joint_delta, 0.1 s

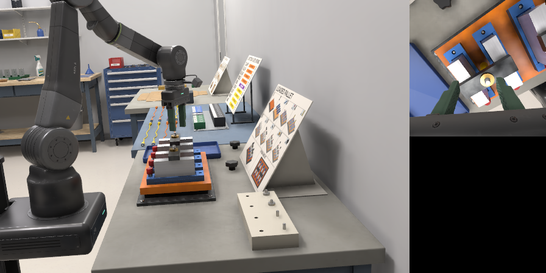R joints -44 23 93 0 64 72, 407 250 162, 0 0 -100, -47 -88 0, 58. Torso joints 455. Base. Camera 449 -1183 454, 3 97 -23, 100 -4 -6

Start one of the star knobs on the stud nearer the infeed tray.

R494535417500548393500 B500500500
